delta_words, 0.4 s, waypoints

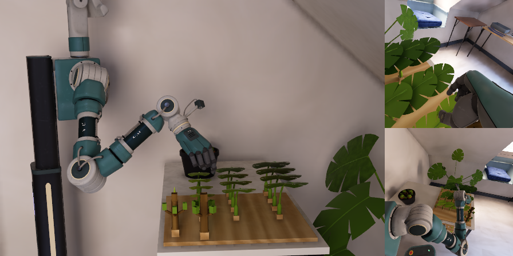R 40 398 1439, 27 95 18, 53 1 -85, 20, tips 15 22 124, 15 72 125, 6 43 74, -10 40 66, -21 39 60. Base. Camera 594, 0 19 98, 100 2 0

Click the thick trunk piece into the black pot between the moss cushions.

R left 20 down 5 near 90 tipaway 3 cw 26 tipright 9t500500500i500500500m500501500r500500500l500500500 B500500500
